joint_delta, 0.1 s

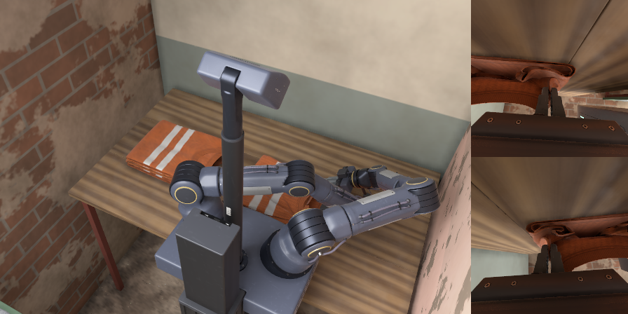R joints 42 68 36 86 0 47 -113, 500 -128 49, -1 83 -55, -100 -2 0, 4. L joints -68 99 -18 49 -13 102 155, 316 -127 49, -1 84 -55, -100 -1 0, 4. Torso joints 585. Base. Camera -668 -347 1340, 62 33 -71, 46 -89 0

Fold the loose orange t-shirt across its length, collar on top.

R509510502489501512490499 L501517499474499516500498 B500500500
